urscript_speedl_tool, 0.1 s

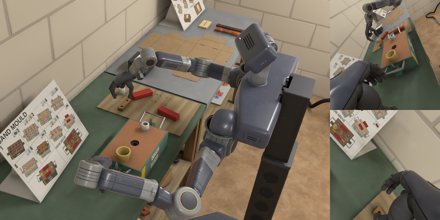R -124 1119 1529, 0 100 0, -100 0 3, 50, tips 15 15 124, 24 79 126, 6 79 125, -10 40 66, -21 39 60. L -133 1046 939, 2 98 17, -7 17 -98, 62, tips 15 -8 125, 21 -85 126, 4 -85 126, -13 -86 122, -28 -87 109. Base. Camera 2109, 4 61 79, 100 -7 0

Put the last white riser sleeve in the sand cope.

speedl(in_tool([-0.233, 0.034, 0.035, -0.01, -0.02, 0.12]), a=5) # right
rq_move(123) # right
set_thumb([0.000, 0.000, 0.000]) # right
set_index([0.000, 0.000, 0.000]) # right
set_middle([0.000, 0.000, 0.000]) # right
set_ring([0.000, 0.000, 0.000]) # right
set_little([0.000, 0.000, 0.000]) # right
speedl(in_tool([0.000, 0.000, 0.000, 0.00, 0.00, 0.00]), a=5) # left
rq_move(90) # left
set_thumb([0.000, 0.000, 0.000]) # left
set_index([0.000, 0.000, 0.000]) # left
set_middle([0.000, 0.000, 0.000]) # left
set_ring([0.000, 0.000, 0.000]) # left
set_little([0.000, 0.000, 0.000]) # left
set_base([0.000, 0.000, 0.00])
